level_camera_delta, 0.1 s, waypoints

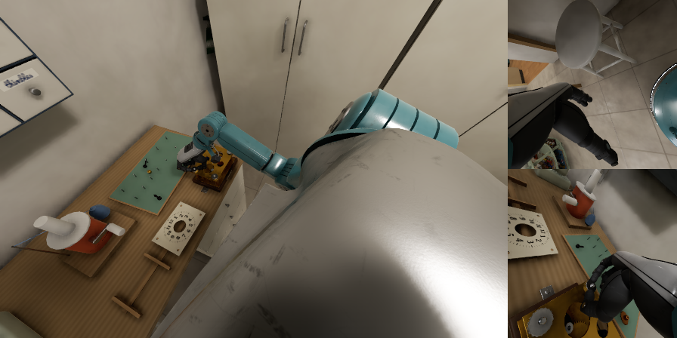R -221 532 353, 0 100 0, -100 0 -9, 7, tips 17 31 107, 20 63 109, 6 44 68. L -203 751 -303, 58 77 -27, 81 -51 28, 96, tips 15 12 123, 21 -106 124, 4 -106 125. Base. Camera 1362, 0 83 56, 100 0 0

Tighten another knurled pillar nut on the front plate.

R501500500500511500493t503519490i501482489m500500499 L500500500500501500500 B500500500
